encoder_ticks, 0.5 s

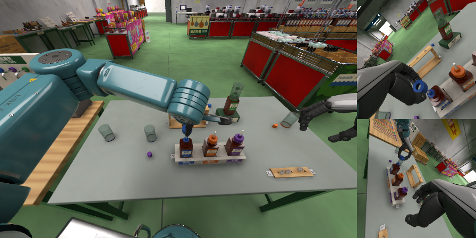R joints 123 79 -97 112 114 -69 -22, 437 -311 1093, 0 0 -100, 57 82 0, 44, tips 14 17 124, 24 76 125, 6 76 126. L joints 106 20 -93 120 62 -101 113, 445 47 1009, 0 0 -100, -97 -25 0, 28, tips 15 -25 125, 24 -68 126, 6 -67 125. Torso joints 284. Base. Head 12 45. Camera 157 17 1342, 70 15 -70, 21 -98 0
3450,2949,941,3321,3350,1257,1798,44,14,17,124,24,76,125,6,76,126,3255,2270,990,3419,2758,894,3332,28,15,-25,125,24,-68,126,6,-67,125,284,0,0,2048,2185,2555

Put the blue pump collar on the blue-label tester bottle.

3450,2949,941,3321,3350,1257,1798,45,15,17,124,25,76,125,6,76,126,3222,2268,961,3423,2714,907,3349,14,18,-42,120,23,-58,124,6,-61,123,284,0,0,2048,2185,2555
